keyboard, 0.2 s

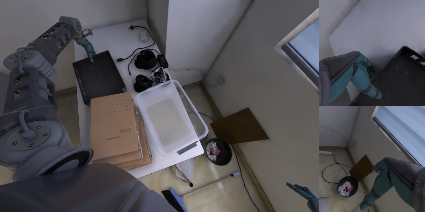R 485 510 -188, 0 100 0, 60 0 80, 96, tips 15 -12 123, 21 106 124, 4 106 125, -13 107 122. L -476 604 603, 4 86 -50, 27 -50 -83, 46, tips 13 1 125, 22 -68 124, 5 -51 113, -11 -48 111. Base. Head 37 69. Camera 1384, 0 93 36, 100 0 0

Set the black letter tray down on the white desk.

L> a2 r29 w4 j1 z50 thumb 0 5 0 index 0 -7 -1 middle 0 -15 3 ring 1 -14 3
